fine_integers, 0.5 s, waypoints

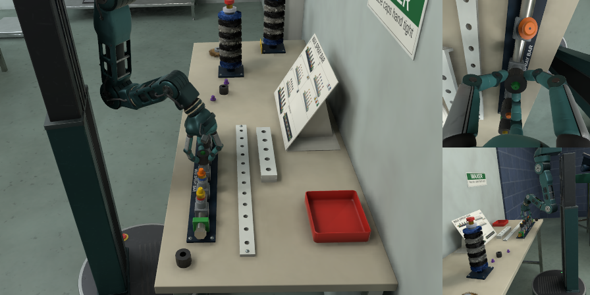R 265 -165 107, 0 0 -100, -85 52 0, 33, tips 0 -25 152, 20 12 152, -22 13 152. Base. Camera 138 -1230 895, 14 80 -58, 98 -20 -3
26543,-16512,10736,15334,-27406,21,3321,0,-2526,15165,2039,1177,15194,-2243,1295,15203,0,0,0

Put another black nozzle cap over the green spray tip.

26596,-16639,10623,15810,-27134,21,4059,0,-2977,15193,2374,1355,15226,-2634,1505,15248,10,0,1
